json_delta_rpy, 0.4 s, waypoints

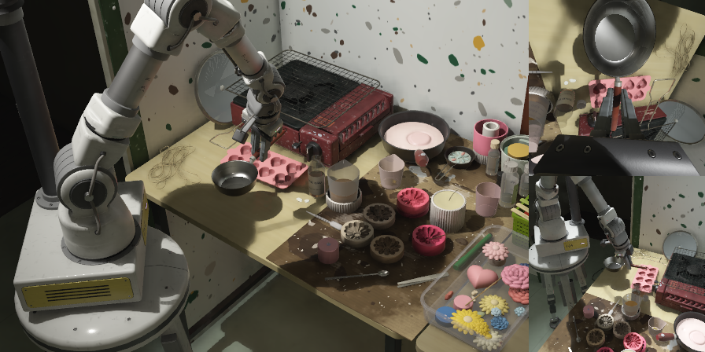R 331 302 113, -10 34 -94, -70 64 31, 12. Camera 328 -1160 1179, 1 79 -61, 100 -6 -7

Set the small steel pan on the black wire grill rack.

{"arm": {"position": {"x": 32.0, "y": 46.6, "z": 74.0}, "rotation": {"roll": -1.6, "pitch": 0.4, "yaw": -9.6}, "grip": 0.01}}
